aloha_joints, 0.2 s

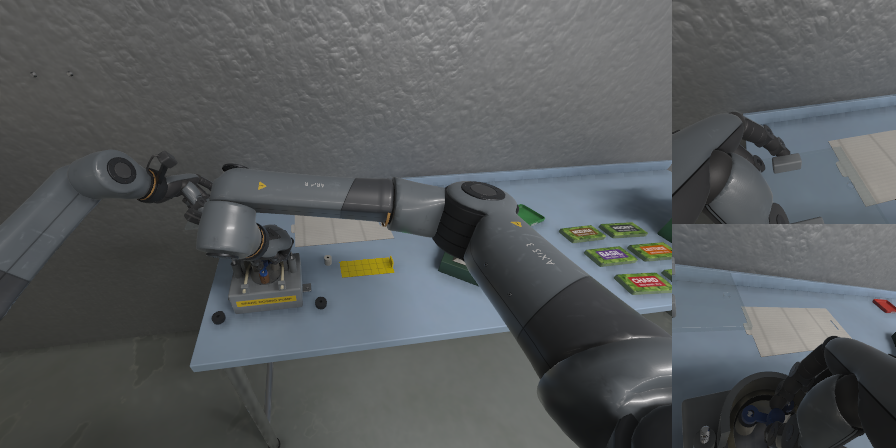R joints 79 32 -68 90 -133 100 -56, 573 28 964, 18 20 -96, 64 -76 -4, 3, tips 17 32 124, 25 59 125, 6 44 68, -13 41 61. L joints 54 47 -32 68 -100 60 -153, 705 119 1029, -6 -57 -82, -100 3 6, 51, tips 17 -1 124, 28 -93 126, 6 -45 64, -14 -43 56. Torso joints 639. Base. Head -14 39. Camera 134 -21 1405, 75 -19 -63, -25 -97 0
[0.945, 0.824, -0.555, 1.190, -1.738, 1.045, -2.671, 0.53, 0.017, -0.001, 0.124, 0.028, -0.093, 0.126, 0.006, -0.045, 0.064, -0.014, -0.043, 0.056, 1.386, 0.556, -1.179, 1.575, -2.318, 1.739, -0.978, 0.03, 0.017, 0.032, 0.124, 0.025, 0.059, 0.125, 0.006, 0.044, 0.068, -0.013, 0.041, 0.061, 0.639, 0.000, 0.000, 0.000, -0.248, 0.682]

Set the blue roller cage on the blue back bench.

[0.945, 0.825, -0.555, 1.192, -1.738, 1.045, -2.670, 0.38, 0.020, -0.024, 0.124, 0.026, -0.070, 0.125, 0.006, -0.045, 0.064, -0.013, -0.042, 0.056, 1.415, 0.566, -1.159, 1.579, -2.292, 1.762, -0.993, 0.00, 0.017, 0.038, 0.123, 0.025, 0.055, 0.123, 0.006, 0.044, 0.068, -0.013, 0.041, 0.061, 0.639, 0.000, 0.000, 0.000, -0.247, 0.682]
